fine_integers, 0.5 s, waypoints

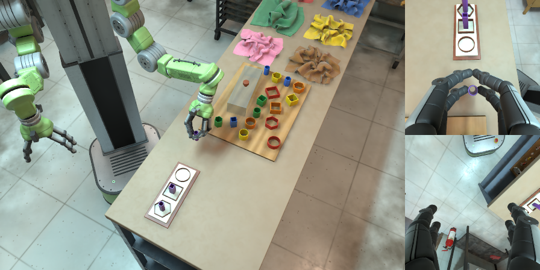R 469 -210 274, 11 0 -99, 15 99 1, 126, tips 18 -74 147, 18 74 147, -18 74 147, -18 -74 147. L 479 295 112, 33 -42 -84, -78 -62 0, 0, tips 18 6 146, 18 -7 146, -18 -15 146, -18 17 146. Base. Camera 1242 59 1237, -54 19 -82, 36 93 -2
46903,-20974,27373,2264,30207,76,12610,1842,-7383,14668,1842,7366,14673,-1842,7366,14673,-1842,-7365,14673,47892,29477,11183,25224,-12136,7344,0,1842,631,14593,1842,-681,14592,-1842,-1453,14629,-1842,1672,14626,0,0,0

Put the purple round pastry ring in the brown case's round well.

46897,-21021,27372,2260,30207,83,12610,1842,-7381,14669,1842,7362,14674,-1842,7362,14674,-1842,-7362,14675,59385,19104,12316,25204,-12110,7452,31,1842,450,14513,1842,-358,14445,-1842,-970,14453,-1842,1179,14453,-18,-1,0
